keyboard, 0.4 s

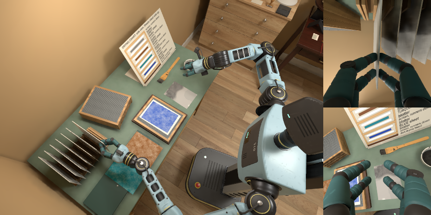R 164 801 640, -61 74 29, 67 28 69, 24, tips 18 -20 131, 19 20 131, -19 20 131, -19 -20 131. L -246 884 244, -88 9 47, -47 0 -88, 0, tips 19 7 130, 19 -6 130, -19 -7 130, -19 6 130. Base. Camera 1853, 3 89 45, 100 -4 0

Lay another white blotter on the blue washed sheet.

L> d1 r1 s1
